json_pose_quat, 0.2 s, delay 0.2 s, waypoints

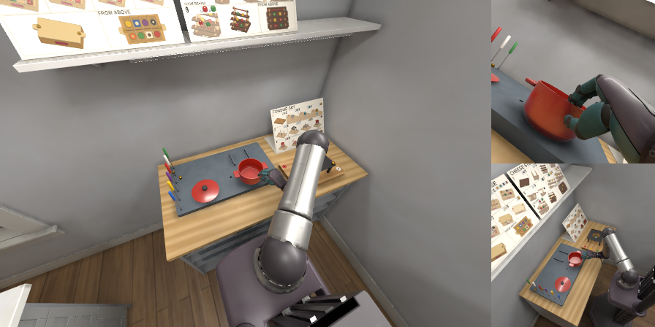R 479 -174 93, 74 37 -56, 53 20 83, 6, tips 15 36 123, 24 59 125, 9 54 126, -10 38 59, -21 40 53. Base. Camera 13 121 832, 60 -26 -76, -39 -92 0
{"arm": {"position": [0.479, -0.174, 0.093], "rotation": [0.235, 0.484, 0.740, 0.404], "gripper": 0.006, "thumb": [0.015, 0.036, 0.123], "index": [0.024, 0.059, 0.125], "middle": [0.009, 0.054, 0.126], "ring": [-0.010, 0.038, 0.059], "little": [-0.021, 0.040, 0.053]}, "base": [0.000, 0.000, 0.000]}

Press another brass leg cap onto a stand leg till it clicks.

{"arm": {"position": [0.479, -0.174, 0.091], "rotation": [0.240, 0.481, 0.737, 0.409], "gripper": 0.040, "thumb": [0.015, 0.017, 0.124], "index": [0.024, 0.076, 0.125], "middle": [0.009, 0.076, 0.124], "ring": [-0.010, 0.039, 0.062], "little": [-0.021, 0.040, 0.056]}}
